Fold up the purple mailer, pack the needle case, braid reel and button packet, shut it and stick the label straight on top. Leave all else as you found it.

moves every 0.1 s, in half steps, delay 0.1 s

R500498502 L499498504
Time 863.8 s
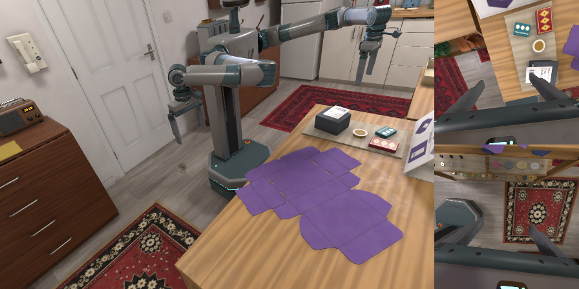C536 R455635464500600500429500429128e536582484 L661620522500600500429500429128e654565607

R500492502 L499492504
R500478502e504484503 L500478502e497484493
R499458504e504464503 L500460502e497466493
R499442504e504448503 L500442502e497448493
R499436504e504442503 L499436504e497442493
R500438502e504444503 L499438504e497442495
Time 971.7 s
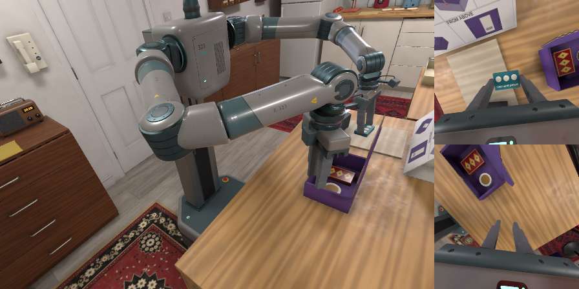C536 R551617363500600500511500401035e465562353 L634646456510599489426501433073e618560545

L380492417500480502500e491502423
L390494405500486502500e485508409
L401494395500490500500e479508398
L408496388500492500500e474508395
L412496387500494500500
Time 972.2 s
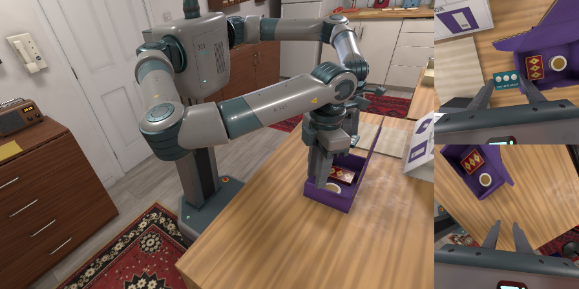C536 R551617363500600500511500401035e465562353 L612645438511599491434500425073e616560527

L419500394500494500500
L429506406498494500500
L447528430
L463552452498498500500
L479580473e485548483
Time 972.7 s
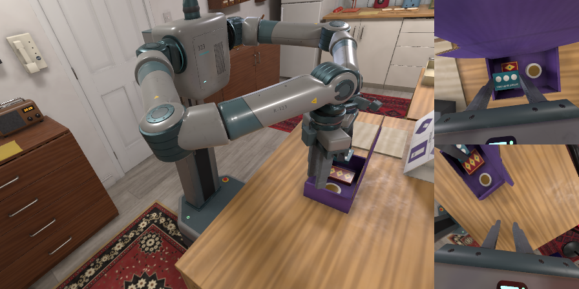C536 R551617363500600500511500401035e465562353 L600646420511599492437500422073e609562505

L490598488
L497594495
L496578499
L498550500
L496526499500500500513
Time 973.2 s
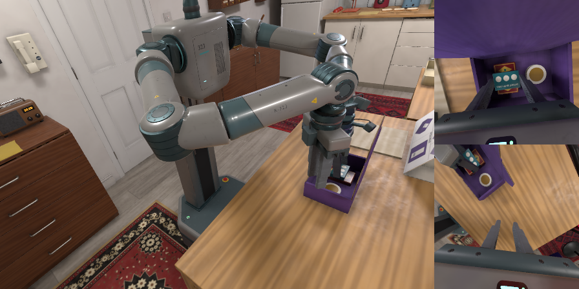C536 R551617363500600500511500401035e465562353 L597663417511599491437500422073e605572501

L498518500
L498518500
hold
hold
hold
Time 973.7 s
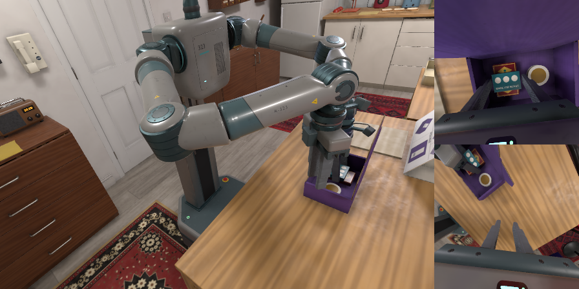C536 R551617363500600500511500401035e465562353 L597666417510599492437500422086e604574500

hold
hold
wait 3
L498502500
hold
hold
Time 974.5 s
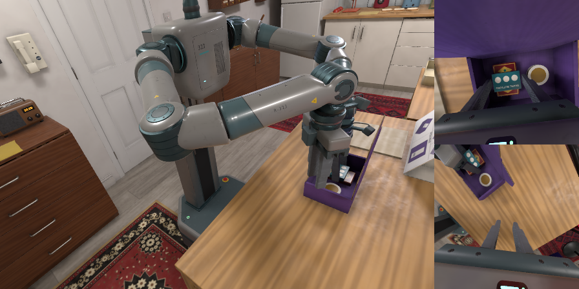C536 R551617363500600500511500401035e465562353 L597666417511599491437500422086e604574501

L498502500
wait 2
L498456502
L498412502e522444521
L504374503
L505372507500504500493
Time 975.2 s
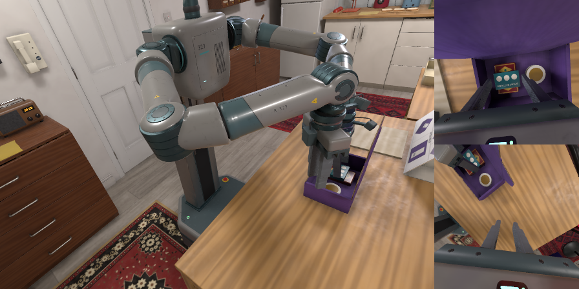C536 R551617363500600500511500401035e465562353 L598658417511599491437500422086e605571501

L510396510502518500500
L514424513504534501494
L519446516506544501500
L521456516506550501493
L523460519506550501500
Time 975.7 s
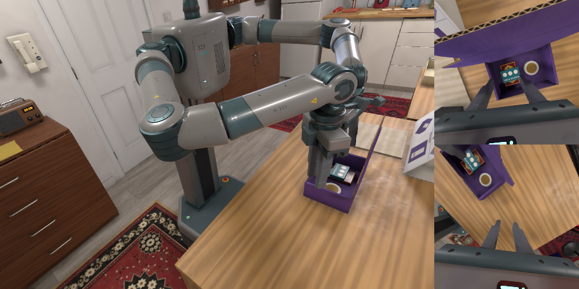C536 R551617363500600500511500401035e465562353 L601640419509599491425501434065e609559505

R500502500500498500500 L524462521506550501494
R512500502500486500500 L526462522506550499500e517478540
R528500503500472500500 L526462522506550499493e515476536
R540498506500460500500 L526464522506552501500e515476536
R546498507502456500500 L526464522506552501494
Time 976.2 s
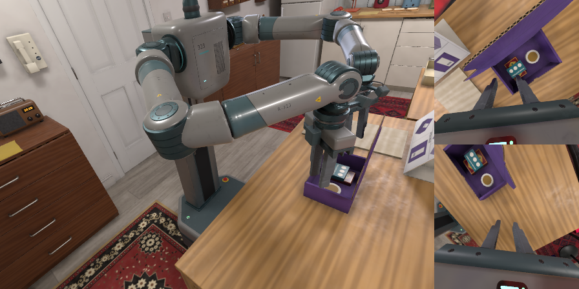C536 R554617363500600500520500402035e467562354 L606632424506600492407502464052e611554510

R547496507502454500500 L527462520506550501500
R546498507500454500500 L527462520504550501493
R546498507500454498500 L525466517504550501500
R546498507500454498500 L526468513504550501496
R547496507500454498500 L527472509506550501500
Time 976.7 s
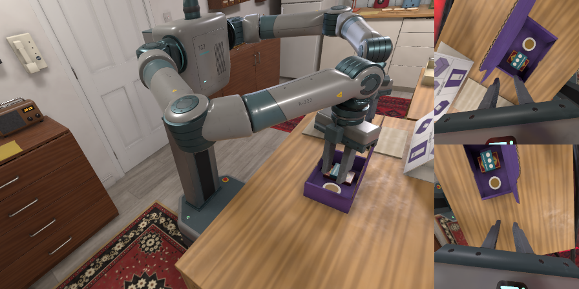C536 R564616365499600501549501413035e476561357 L612625428502600494400502499035e613550514

R547498507500452500500 L530474504506550499500
R546498507500454500500 L535476499506552499500
R549502510500456500500 L538480493506552499500
R566510517500466498500 L540484485506550501500
R579520522 L541488480504550501500e491496474
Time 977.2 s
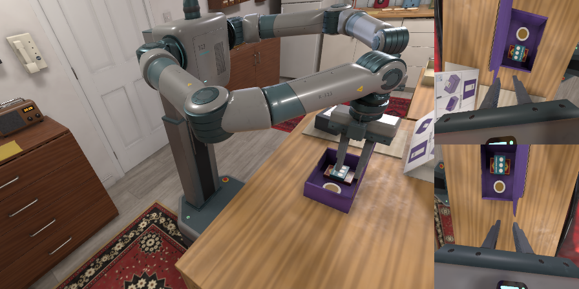C536 R574615366498600501574502433035e486560361 L619620428500600498406501534035e612548513

R566520519 L542490476504550501500
R538514512 L541492478504548501500
L528494483502536498500
hold
R496500499500500500500 L501500496500508498500
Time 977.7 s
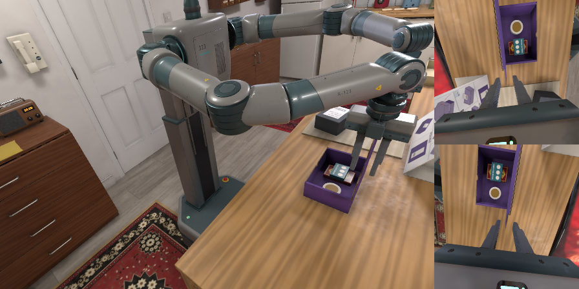C536 R584618369499600501578502437035e497560368 L627618424498600501420498560035e609547505

hold
hold
hold
R496524501 L498522500
R494546501e519516516 L496542499
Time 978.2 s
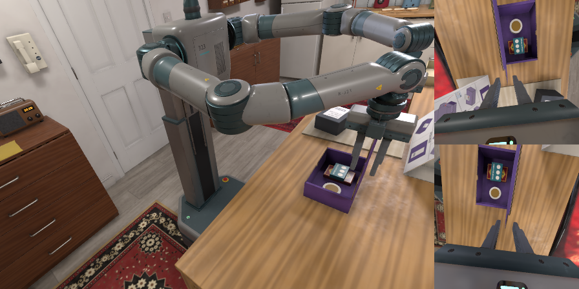C536 R584618369498600501578502437035e498560368 L628618424499600501422498563035e609547504

R493564503 L496562499
R493566503500500500465 L498564500500500500465
R496552501 L498552502
R496534501 L498532500
R496522501
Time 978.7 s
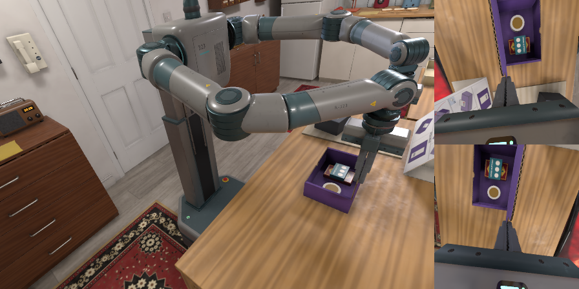C536 R584627370499600501578502437002e497564368 L628627424499600501422498563002e609552504

R496522501500502500500 L498520500500498500500
R495522503502516500500 L496520501502484500500
R491522506502530502500 L491520502502468500500
R488522510502544502500 L487520506502456500500
R487522514502548502500 L485520505502450500500
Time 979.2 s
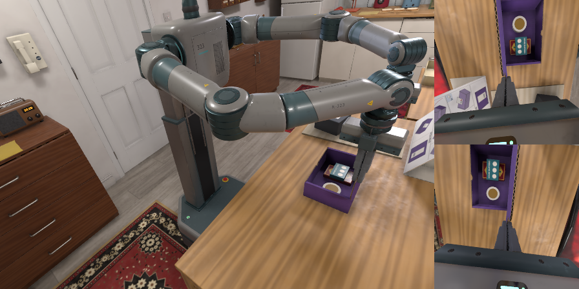C536 R583627370499600501571501430002e497565369 L627627425499600501417499555002e609553504

R487522514500552502500 L483520505502448500500e510506522
R489522516502552502500 L483520505502446500500
R489522516502552502500 L483520503502446500500
R489522516502552502500e514508511 L481520502502446500500
R491522516502552502500e516506511 L482520500504446501500
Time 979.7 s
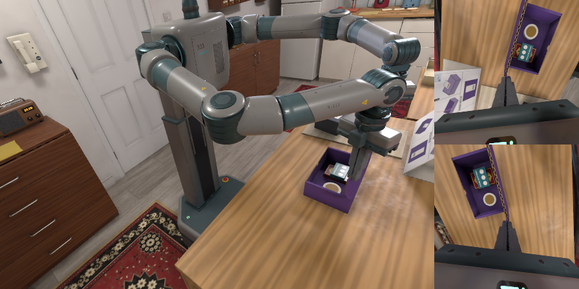C536 R582627372500600500546500411002e495567367 L625627426499600500404499527002e610552506

R490522518502552502500 L482520500504446501500
R492522519503552505500 L480520498504446501500
R492522519503552505500 L480520498504446503500
R494520519503552505500 L480518496502446502500
R494520519503552505500 L480518496502448502500
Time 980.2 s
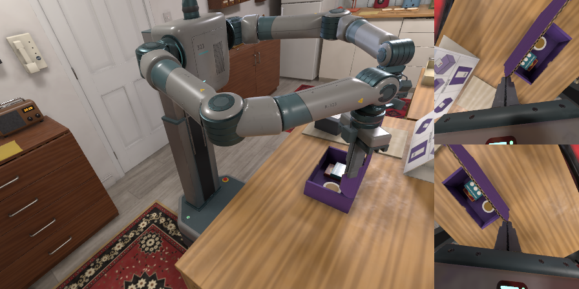C536 R581627375500600500509500400002e494567367 L621628426500600500401500487002e610552507

R496520520503552505500 L481518494502448502500e504506509
R498520520503552505500 L481518494504446503500
R498520520503552505500 L481518492504446503500
R500520518504552503500 L481518492504446503500
R500520518504552503500 L482518490502448502500
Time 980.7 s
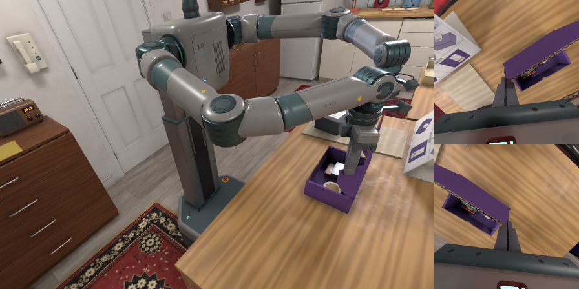C536 R581628378500600499473499404002e495568367 L618628425500600500412500453002e610551506

R502518519504552503500 L484516489502448502500
R502518519504552503500 L484516489502448502500
R502518519504552503500 L484516489502448502500
R498520522501546496500 L481518494495452497500
R491524525494540489500e498516502 L476522499490460490500e517500538
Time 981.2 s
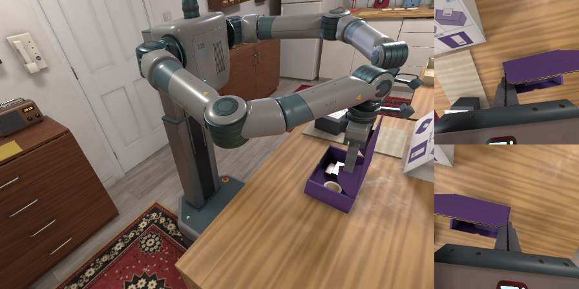C536 R582628381500600499444499417002e496570369 L616628423500600500431500428002e609552505

R480528527486526479500 L472526509482472480500
R472532529479514471500 L466530518475486473500
R466536530474506466500 L465534522472494466500
R466540530473502464500 L465538524471498464500
R466540528473500462500 L465540524471500464500
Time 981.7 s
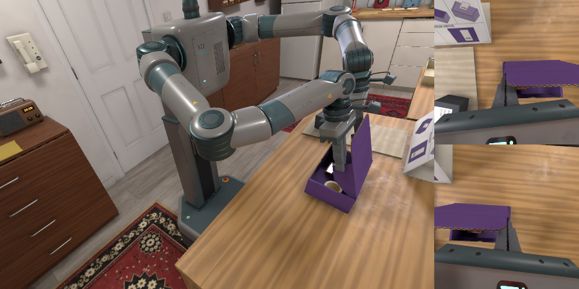C536 R579631385516598486430501429002e487574364 L611631425517598487445498416002e612550513

R469542524473500462500 L467542524471500464500
R471544523473500464500 L467544520471500464500
R473544521473500464500 L470544518471500464500
R473546521471500462500e483558513 L472544519471500464500e504566531
R476544520471500462500e484564517 L472544517471500464500e499574526
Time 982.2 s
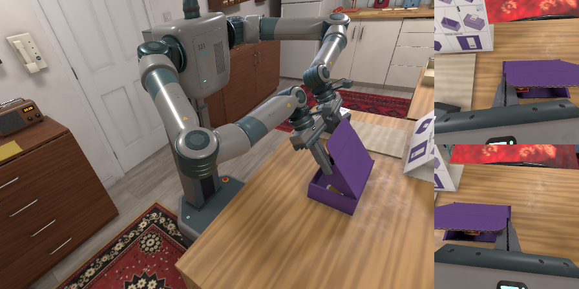C536 R574638390541584466430505428002e475584361 L606638429542584466445495417002e615558521

R478546518471498462500e487570524 L475544515469500463500e496584522
R480546516471500462500e488576530 L479544512469500463500e490592518
R483546513469500459500e489580535 L482546511469500461500e485596515
R486544511471500462500e491578537 L484544509469500463500e481594513
R488534510477498471500e498558532 L487532506477498473500
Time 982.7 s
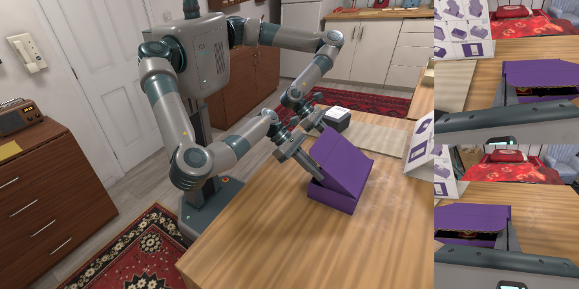C536 R570647393562559449432508427002e468598364 L602648433563559449442492419002e613574521

hold
hold
L496502499498500498500
R498502502500500498500
hold
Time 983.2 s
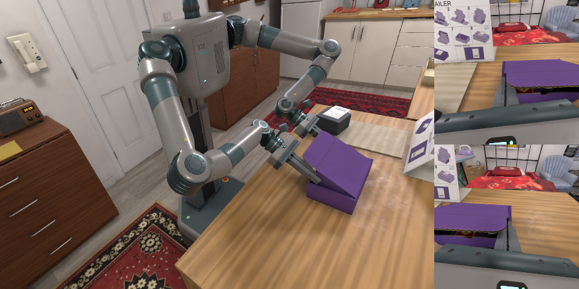C536 R569650394568549445434508426002e465604367 L601650433568548445441491420002e610583521

R498502502
hold
R498502502500500498520 L498502498500498500520
hold
L498502498
hold
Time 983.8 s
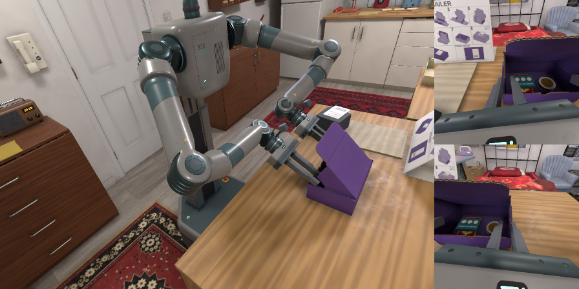C536 R569651394568548445434509426022e465605367 L601650433568548445442491419022e610583521

R489496502507500507500 L493496507507500505500
R474486507515500519500 L484488521515500517500
R457478500523500527500 L486478538522500525500
R445476481525500529500e493442466 L502476553525500529500
R442476462527500528500 L524476556525502527500e539420591
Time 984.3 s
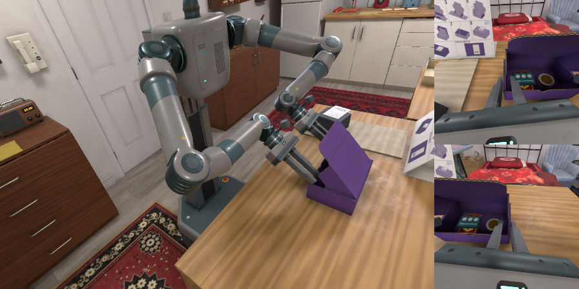C536 R565648394563559449433509427022e464602365 L600648437564558449443492419022e611580522

R450474455529498526500 L538482553525506527500e535414599
R461474462535498519500 L539484538524514523497e530418598
R475476473543500511500 L530490524523526519500e521424588
R485478485549500502503 L520492510522536514500e515430576
R492480490551502498500 L514496501522542513500e510432561
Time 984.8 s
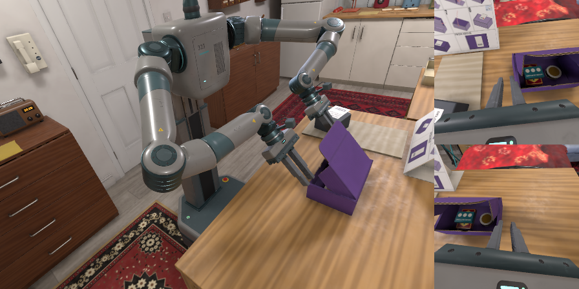C536 R557643387554577465432515429023e454589357 L606645445549575456436495423019e617564536

R495480495554500496500 L511496496520544510497
R498478498554500496500 L511498494520544510500
R500478498554500494503 L511500494520544510500
R500476500552502494500 L514500493522544511500
R500476498552502494500 L514498491522544511497
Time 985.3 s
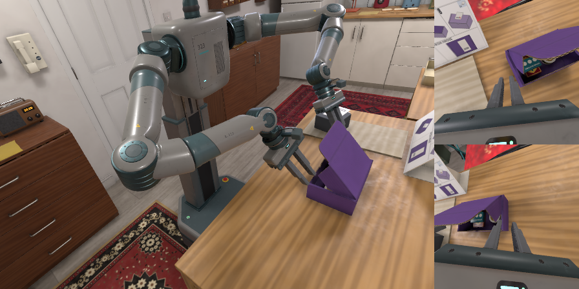C536 R557639387555583494432541439028e442582353 L609645445529585456417500445016e618552542

R500478500552502496500 L514496491522544511500e497452504
R500478498554500496500 L514496491520544510500e498470502
R500478498554500496500 L512496490520546510500
R498476498554500494503 L512498490520546510497
R500476500552502494500 L512498490520546510500
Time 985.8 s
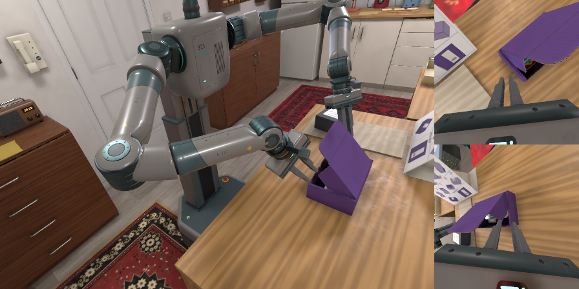C536 R558634387557579523432561459028e434580352 L613644443510592463404499473010e618542540

R498476498552502494500 L512498490520544510500
R500476498552502496500 L513498488520544510500
R500476498554502496503 L512498490520546510500
R500478498554502496500 L510500492520546510500
R500478498554502494500 L508498491520546510497
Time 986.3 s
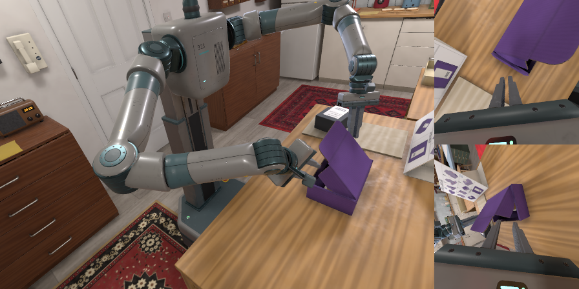C536 R558630386559566546433572481034e431584353 L616644441495597475400495500010e617541533

R500478498552500494500 L510498492520546510500
R500478500552500494500 L510498490521546508492
R500478500552500494500 L508500489521546508500
R498478498552502496504 L508502489521544508500
R500476498552502496500 L504502489522544511500e473528421
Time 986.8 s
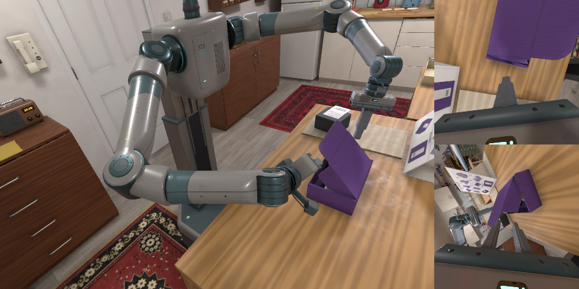C536 R559625386561541568435575512034e432592357 L619644439482598494407484532000e615546521

R498476498554502496500 L502508482521542508500
R500478500554502494500 L493520466519538508500
R500480500552502494500e535562531 L483532452517534505500
R502482500552502494500e537574542 L473540442515532505500
R510486512544500496503e541580549 L472538447511528504500
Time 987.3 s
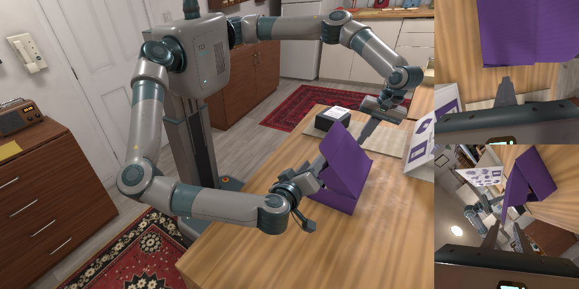C536 R559620386562513577437568539038e435602361 L619647434476596513420473553000e608553502

R522490531529500498500e545566542 L478526465508518502500
R527492538
R522494531
hold
hold
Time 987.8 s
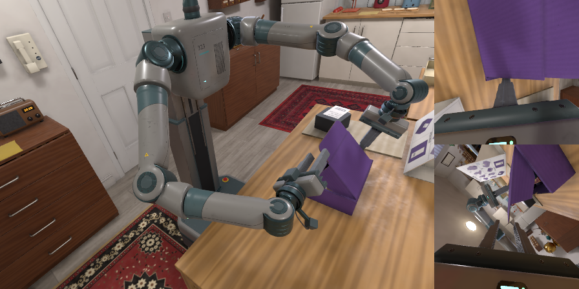C536 R563618391563500578438561549041e440613368 L616651428476595520426469560000e599560488

hold
hold
hold
hold
hold
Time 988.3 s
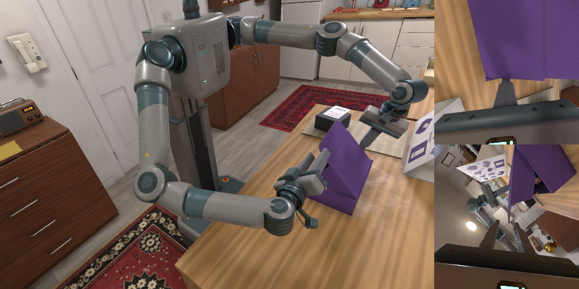C536 R564618392563500578438561549041e440614368 L616651428476595520426469560000e599560488

hold
R499512506494500491500 L504510493
R501520515487502483500 L509520485
R509522526487502483500 L509528487
R518514532 L504530491
R527506540 L500522498
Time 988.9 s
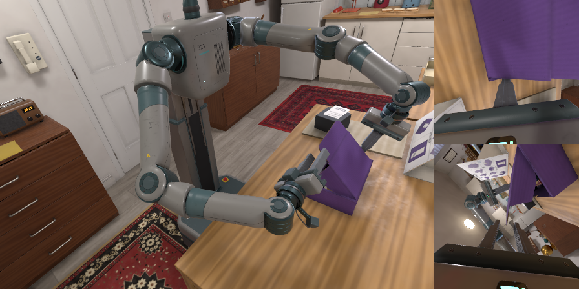C536 R564620393563500578442566547041e440616370 L617652427476595520426469560000e596563485

R532502543500500500460 L498518500
R528504532 L498516500500500500500
R519504518500500500500
hold
R503506507498500498500
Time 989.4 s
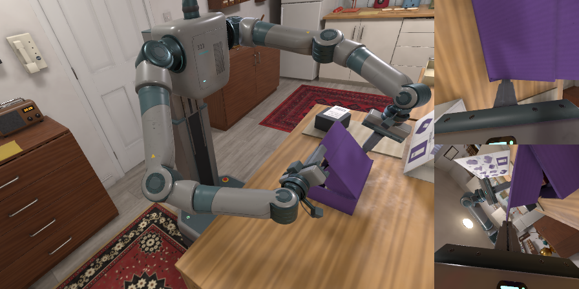C536 R569620400563500577444569546002e444618372 L618654426476595519426469560000e595565483

R500510508490500488500
R498514510482500478500
R496518509474498468500
R496520509471498464500e513518515
R496522509469498461500e513518517
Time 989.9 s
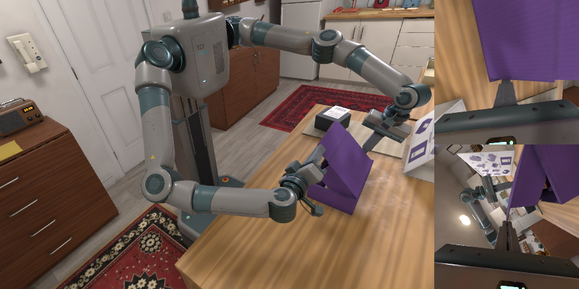C536 R569621401564500577449575542002e443620373 L618654426476595520426469560000e594565483

R496522507469500461500
R496522507469500459500
R499522506467500459500
R499522506467500459500
R499522504467500459500
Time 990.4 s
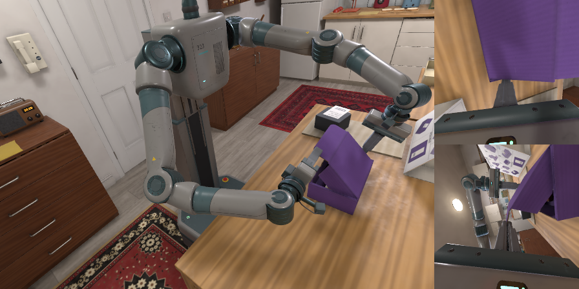C536 R567625403563500578473594522002e443623376 L618654426476595519426469560000e594565483

R501522504467500461500
R502522502469500461500
R502522502469500459500
R504524501469502459500e519516518
R504524499467502459500e519516518
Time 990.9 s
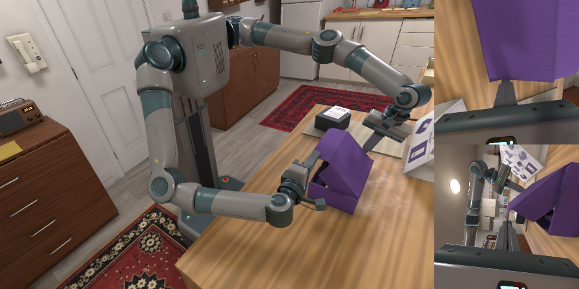C536 R567628403563500578499600500002e444627380 L618654426476595520426469560000e595565483

R506522499467502459500
R506522499467502461500
R507520497467502461500
R507520495469502459500
R509518496469502459500
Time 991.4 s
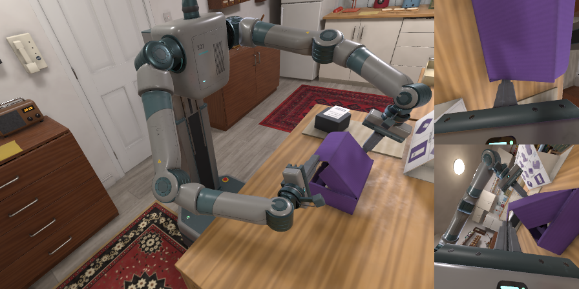C536 R567632403563501578523595481002e446630383 L619654426476595520426469560000e595565483

R509518496469502459500
R511518494467502459500
R511516494467500459500
R511516494469500461500
R507512495479500471500
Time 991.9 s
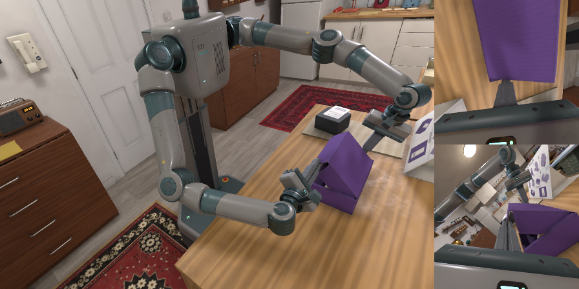C536 R569636402563501578549578460002e449633386 L619654426476595520426469560000e595565483

hold
R502504500
R500500502499500496538
R493492505502500500500
R481484504505500505500e483496493 L494516501
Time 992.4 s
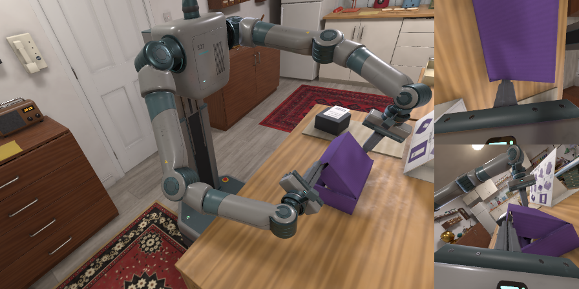C536 R569637401563501578557567453014e451633387 L618654426476595520426469560000e595565483

R463478480513500515500
R447474459520500522497
R449472451517500526500
R465470462509500524489
R490460490492500521500
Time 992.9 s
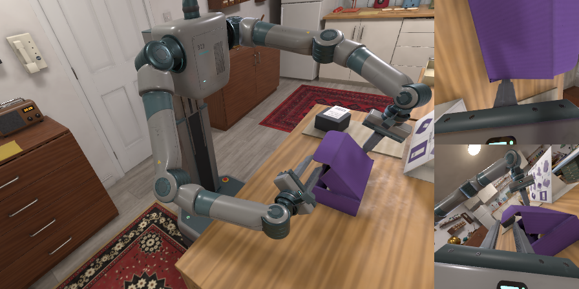C536 R563632397563501578550576459037e444631383 L618654426476595519426469560000e595565483

R512452513478498520487
R529442530466496520500
R537436538459496520487
R541438541457496520500
R546444546455498522500
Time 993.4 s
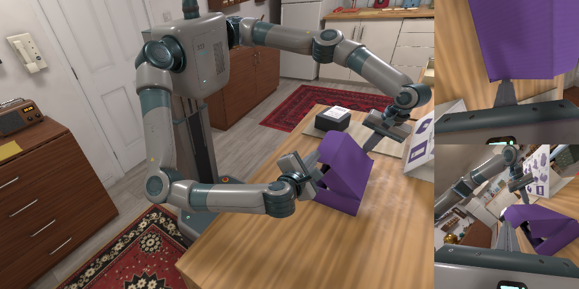C536 R565622399561521577539576449000e443621374 L618654426476595519426469560000e595565483

R555458552455498522500
R564472558455496522500
R571484563455496522500e628420481
R571494563457496522500
R552498545468498516500
